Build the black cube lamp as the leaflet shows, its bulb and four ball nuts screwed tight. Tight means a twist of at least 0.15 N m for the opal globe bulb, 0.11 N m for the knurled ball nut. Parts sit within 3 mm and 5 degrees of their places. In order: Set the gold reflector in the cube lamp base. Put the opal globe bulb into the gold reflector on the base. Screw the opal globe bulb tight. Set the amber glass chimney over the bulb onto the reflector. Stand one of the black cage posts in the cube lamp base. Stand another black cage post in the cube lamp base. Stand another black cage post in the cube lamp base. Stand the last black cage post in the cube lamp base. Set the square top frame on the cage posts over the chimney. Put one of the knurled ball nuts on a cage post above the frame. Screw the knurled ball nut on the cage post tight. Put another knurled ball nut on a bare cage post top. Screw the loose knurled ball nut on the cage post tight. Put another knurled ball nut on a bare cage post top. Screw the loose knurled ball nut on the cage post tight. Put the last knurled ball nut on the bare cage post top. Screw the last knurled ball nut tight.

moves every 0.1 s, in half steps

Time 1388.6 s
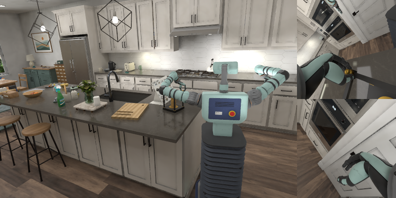C517 R782630697500600500596499471027t513519605i520559606m506558605e763587629 L584642747500600500401500484011t514472604i521448605m504449604e528619684

Lt500495498i499502499m500502499
Lt501501500i500499500m500499500
Lt501501500i500499500m500498500
Lt501501500i500498500m500497500
Lt500501500i500498500m500497500
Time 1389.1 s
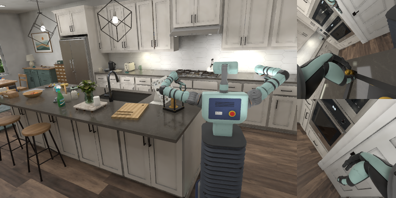C517 R782630697500600500596500471027t513519605i520559606m506558605e763587629 L584642747500600500401500484017t515476604i521446605m504446604e528618684

Lt500502500i500497500m500497500
Li500498500m500499500
L500496498500498500500
L500496496500488500500
L498498496500476500500t500501500m500499500
